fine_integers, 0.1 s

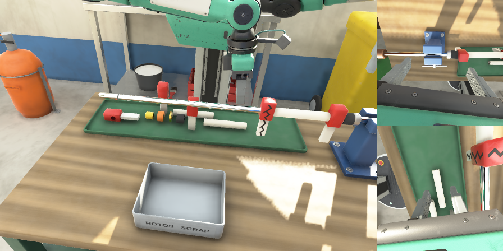R 458 174 122, -1 12 -99, 99 16 1, 39. L 506 474 264, 0 0 -100, 0 -100 0, 110. Camera 1035 193 454, -76 -21 -62, -29 96 3
45757,17411,12235,-19766,-23306,-1332,3869,50642,47391,26383,31396,5,-34,11000

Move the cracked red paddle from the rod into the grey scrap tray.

47433,17391,14802,-18795,-22323,-2691,3869,50687,47375,26369,31411,6,-24,11000
